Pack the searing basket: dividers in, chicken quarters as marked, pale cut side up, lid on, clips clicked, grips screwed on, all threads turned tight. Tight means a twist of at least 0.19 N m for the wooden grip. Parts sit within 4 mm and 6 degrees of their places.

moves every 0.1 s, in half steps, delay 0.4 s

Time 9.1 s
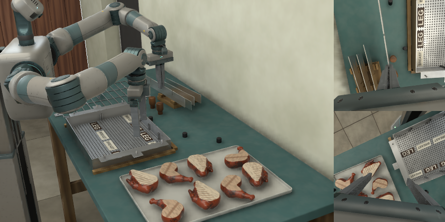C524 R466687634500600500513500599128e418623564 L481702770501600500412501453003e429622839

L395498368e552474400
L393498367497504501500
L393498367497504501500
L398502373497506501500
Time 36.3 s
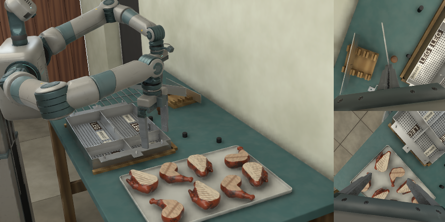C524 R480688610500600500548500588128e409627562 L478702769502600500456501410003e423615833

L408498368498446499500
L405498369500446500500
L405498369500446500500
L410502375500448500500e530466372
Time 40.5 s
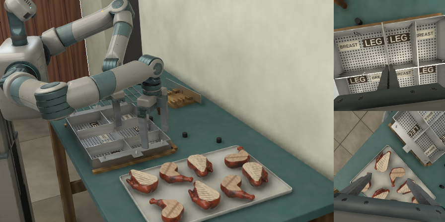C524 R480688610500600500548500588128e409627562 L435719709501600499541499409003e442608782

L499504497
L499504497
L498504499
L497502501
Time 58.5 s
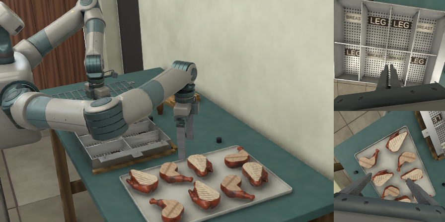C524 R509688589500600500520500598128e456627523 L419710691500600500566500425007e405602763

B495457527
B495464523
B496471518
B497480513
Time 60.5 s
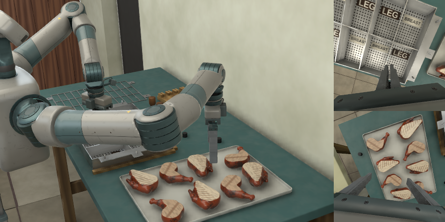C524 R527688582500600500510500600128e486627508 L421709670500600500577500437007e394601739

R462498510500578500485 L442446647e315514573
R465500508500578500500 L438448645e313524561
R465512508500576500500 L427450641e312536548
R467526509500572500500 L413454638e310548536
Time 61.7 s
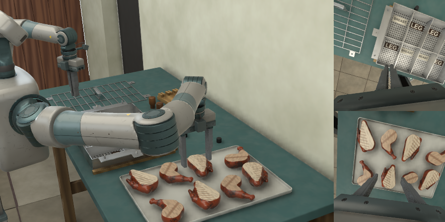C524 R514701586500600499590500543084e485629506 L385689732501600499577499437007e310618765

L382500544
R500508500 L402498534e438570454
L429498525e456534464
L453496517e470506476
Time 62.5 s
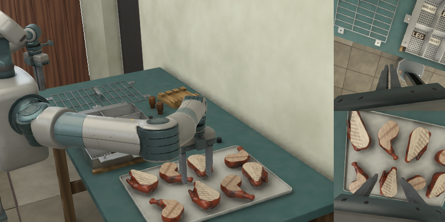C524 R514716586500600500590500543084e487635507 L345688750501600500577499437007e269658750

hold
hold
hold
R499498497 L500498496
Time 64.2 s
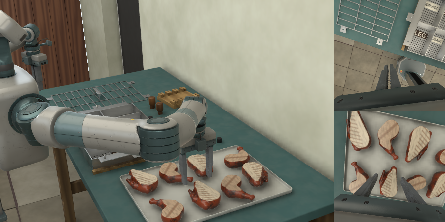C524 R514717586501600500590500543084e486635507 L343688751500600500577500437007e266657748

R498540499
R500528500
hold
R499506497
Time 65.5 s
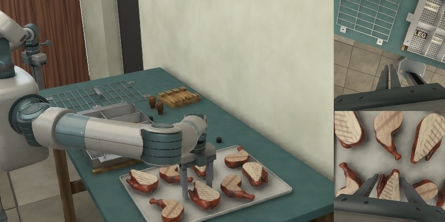C524 R514731586501600500590500543079e488640508 L343688751500600500577500437007e267658748

R498470499
R499462497
R499464497
R499476497
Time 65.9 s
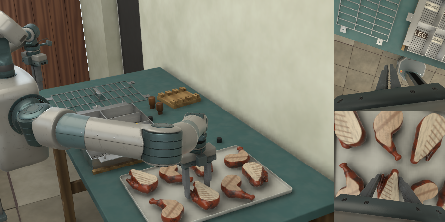C524 R514731586500600500590500543067e488640508 L343688751500600500577500437007e267658748

hold
hold
hold
R498478499
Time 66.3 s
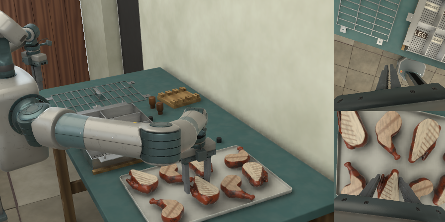C524 R514725586500600500590500543067e487638507 L343688751500600500577500437007e267658748

R495454502500502500500
R483424517500510500500
R465410538500518500500e508460520
R436420570500532500500e521454548
R416444595500542500500e532456574
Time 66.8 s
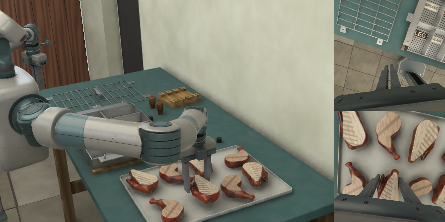C524 R514724586500600500590500543067e487638507 L343688751500600500577500437007e267658748

R398472614499552502500e542460601
R392486620499554502500e544464617
R389494623500556500500e543466633
R387498622500558500500e538470640
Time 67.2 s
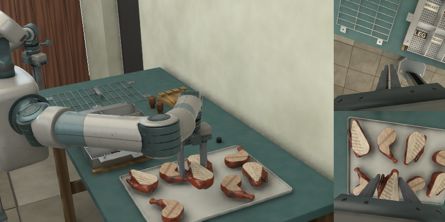C524 R507710593501600500595499531067e489630513 L343688750500600501577500437007e267658748

R386498624502558501500e530470650
R388498625502558501500e522472660
R388498625502558501500e511472666
R388500625502558501500e501478671
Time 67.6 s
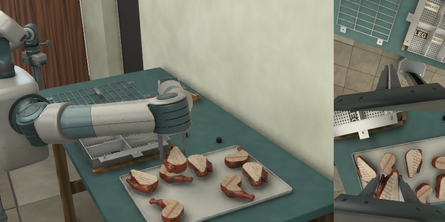C524 R490707614501600499600499499067e497624534 L343688751500600500577500437007e267658748

R388500625502558501500e489482673
R389498623502558501500e477482673
R389498623502558501500e465482670
R389498623502558501500e454488666
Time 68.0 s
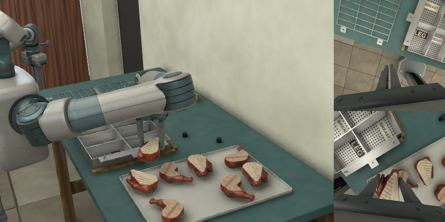C524 R473707633500600499595499470067e499620555 L343688751500600500577500437007e267658748

R389498623502558501500e439488665
R389498621502558501500
R396502615502554501500
R404510605502550501500
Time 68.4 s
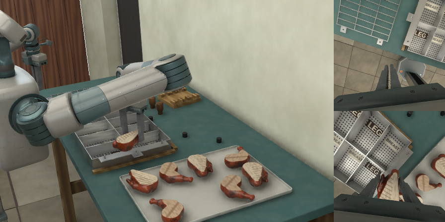C524 R452708657500600499577499436067e494616592 L343688751500600500577500437007e267658748

R422524584502540501500
R444536560502530501500
R468538535502518501500
R486530514
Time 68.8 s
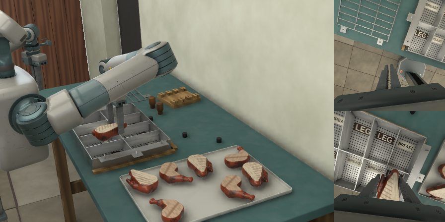C524 R436708676500600499555499416067e485614612 L343688751500600500577500437007e267658748

R495518502
hold
hold
hold
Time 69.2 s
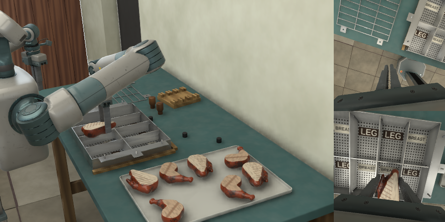C524 R424713688500600499537499407067e476618627 L343688751500600500577500437007e267658749

R501510498
R503526497
R503540497
R501546496
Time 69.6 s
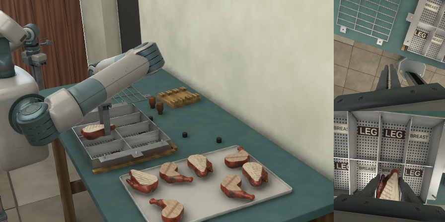C524 R424716689500600500536500407067e476619628 L343688751500600500577500437007e267658748

R499550497
R499550497
R499542497
R499530497
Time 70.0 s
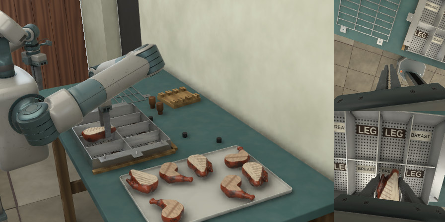C524 R424720689500600500536500407067e476622629 L343688751500600500577500437007e267658748

R499516497
hold
hold
hold
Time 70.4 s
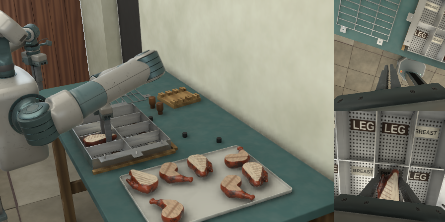C524 R424729689500600500536500407067e476628630 L343688751500600500577500437007e267658748

R500498496501500498510
R500498496500500500504
hold
R501498498500500500500
hold
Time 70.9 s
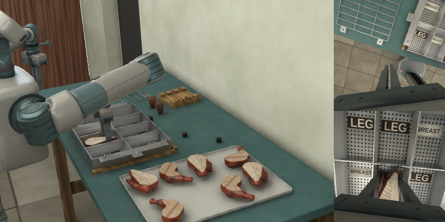C524 R424731689500600500536500407067e476629631 L343688751500600500577500437007e267658748

hold
R499496497
R499478497
R499456497
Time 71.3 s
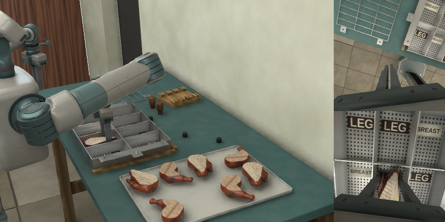C524 R424731689500600500536500407070e476629631 L343688751500600500577500437007e267658748

R499422497e495448490
R505400491500498500500
R540402468500484500500
R580424438500466500500
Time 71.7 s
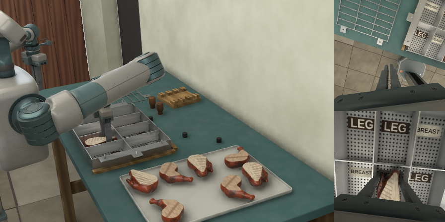C524 R424730689500600500536500407071e476629631 L343688751500600500577500437007e267658748

R620456412500452500500
R640480398500444500500
R643492395500442500500
R640498398500442500500e562516355
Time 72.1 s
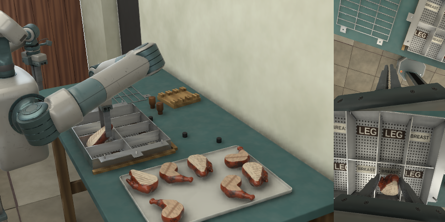C524 R427714687500600500541500409071e480617622 L342688751500600500577500437007e267658748

R637498399498442499500e550516359
R635498400498442499500e540518361
R637498401498442499500e532520362
R637500399498442499500e524524366
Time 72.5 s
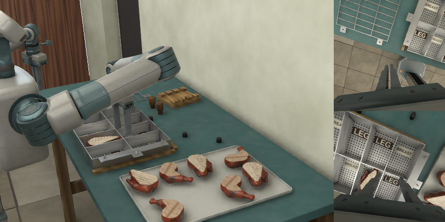C524 R451710671500600501567501426071e493619596 L343688751500600500577500437007e267658748

R638500397500442500500e515526373
R637498399500442500500e508522375
R637498399501442498500e501522387
R637498401501442498500e497524399
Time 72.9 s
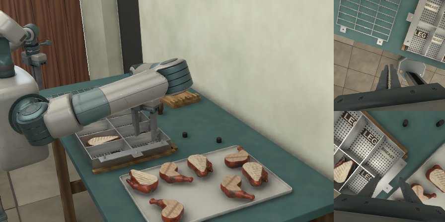C524 R474710654500600500588500453071e499622572 L343688751500600500577500437007e266658748

R629502405499444497500e494520412
R620506412499450497500
R600514426499458497500
R579522442501466498500
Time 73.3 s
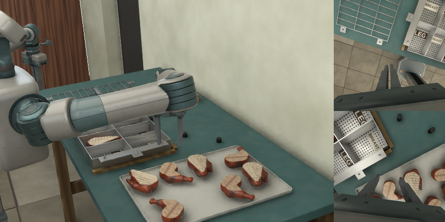C524 R498710637499600501599501485071e500626551 L343688751500600500577500437007e266658748

R551526461500478500500
R527524478500488500500
R510516491
hold
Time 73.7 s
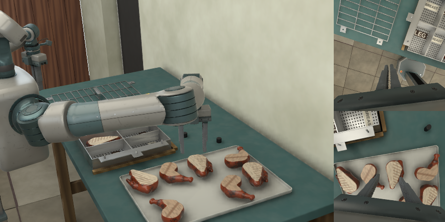C524 R517712623500600500599500514071e499630540 L343688751500600500577500437007e266658748

hold
hold
R498498499501500498513
hold
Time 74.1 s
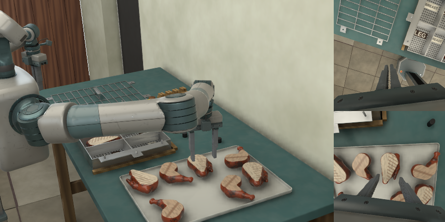C524 R523715620499600500598501521071e499632539 L343688751500600500577500437007e266658748

hold
hold
hold
hold
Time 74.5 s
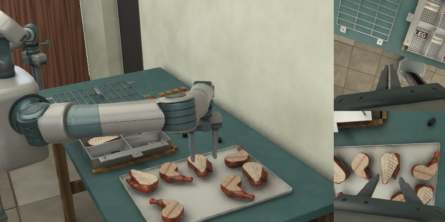C524 R523716620500600500598500521084e499632539 L343688751500600500577500437007e266658748

R500512496
R500528496
R500546494
R500554496
R500556496
R499552497
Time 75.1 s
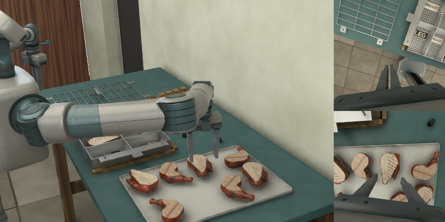C524 R523717620500600500598500521084e499633539 L343688751500600500577500437007e266658748

R499542497
R499528497500500500500
R499514497
hold
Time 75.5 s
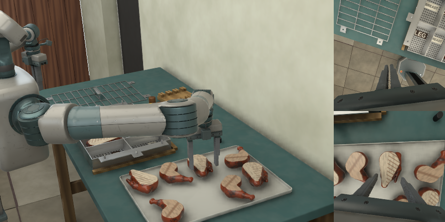C524 R523725619500600500598500521084e500636539 L343688751500600500577500437007e266658748

R499500497
hold
hold
R499498497500500500474
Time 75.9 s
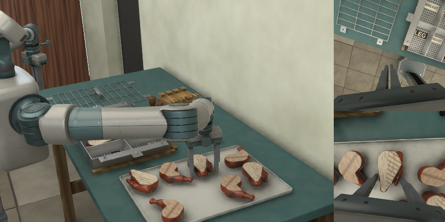C524 R523731619500600500598500521084e500640540 L343688751500600500577500437007e266658748

hold
hold
hold
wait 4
R499488497e499488502
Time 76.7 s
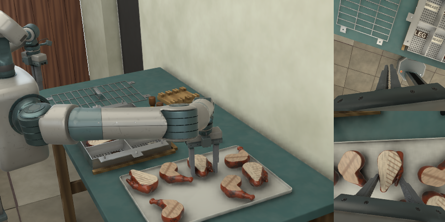C524 R523731619500600500598500521072e500640540 L343688751500600500577500437007e266658748

R499468497
R498438499
R498406499
R480392514500492500500
R449396541500478500500
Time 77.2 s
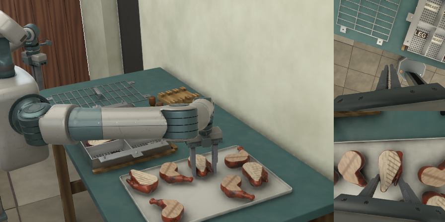C524 R523731619500600500598500521067e500639540 L343688751500600500577500437007e266658748

R414422573500462500500e504458553
R386454596500448500500e508466582
R373478609500442500500e509474603
R367492611499442502500e507484613
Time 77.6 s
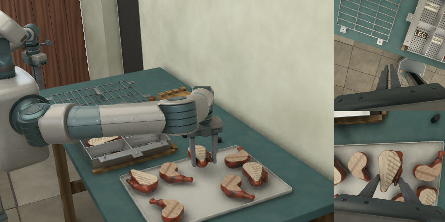C524 R522718620500600500598500522067e499633539 L343688751500600500577500437007e267658748

R368496609501442503500e503490618
R369496607501442503500e497492623
R369498605502442501500e491496629
R369498605502442501500e484500637
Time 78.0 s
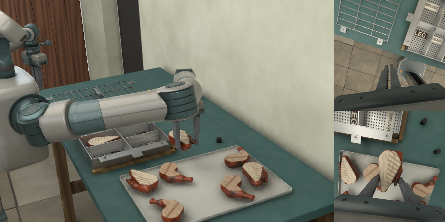C524 R503708637501600499586500551067e501626556 L343688751500600500577500437007e267658748

R371498608502444501500e477502638
R371496608501444503500e467502641
R371496606501444503500e458506642
R369496605501442503500e447504643
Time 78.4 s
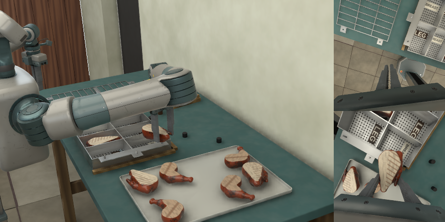C524 R484708653501600499567500574067e500624572 L343688751500600500577500437007e267658748

R369498605502442501500
R371498606502442501500
R371498606502442501500
R371496606502442501500
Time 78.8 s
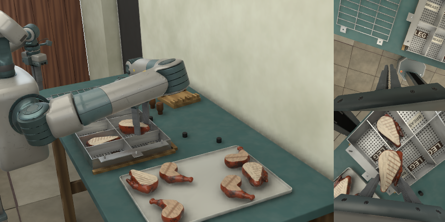C524 R459708674501600499535501594067e493624602 L343688751500600500577500437007e267658748

R375500603502444501500
R381506597502448501500
R399516584502456501500
R421530565502466501500
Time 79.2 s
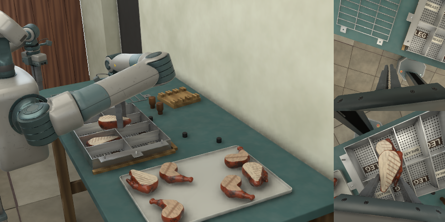C524 R440708691501600499505501600067e484626620 L343688751500600500577500437007e267658748

R448536543504476501500
R472536519
R490524505
hold
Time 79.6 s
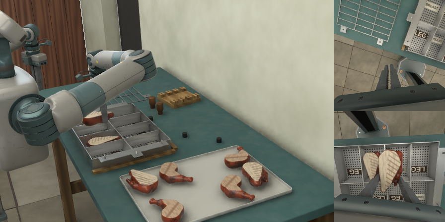C524 R417710710501600499472501596067e465631643 L343688751500600500577500437007e267658749

R499502497499500502500
hold
hold
hold
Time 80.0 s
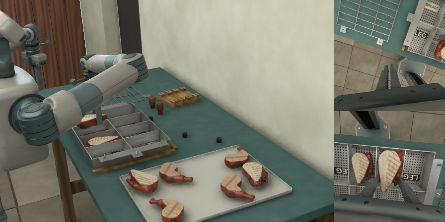C524 R412716714501600501464500593067e462634646 L343688751500600500577500437007e267658749

hold
R500496496
hold
R500496494
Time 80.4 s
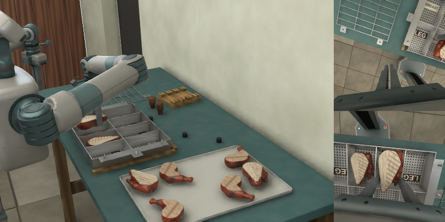C524 R412716714500600500464500593067e462635646 L343688751500600500577500437007e267658749

hold
hold
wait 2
R501510498e493502506
R501524498
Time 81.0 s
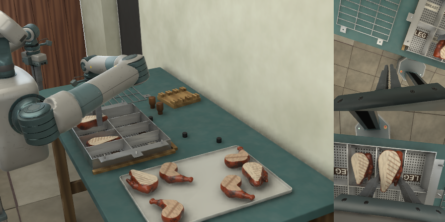C524 R413716714500600500464500593067e462635645 L343688751500600500577500437007e267658749

R501538496
R501546496
R501548496
R501548498
R500540496
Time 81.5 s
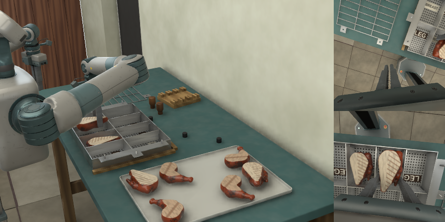C524 R413719714500600500464500593067e462635646 L343688751500600500577500437007e267658749

R499530497
hold
R499506497
hold
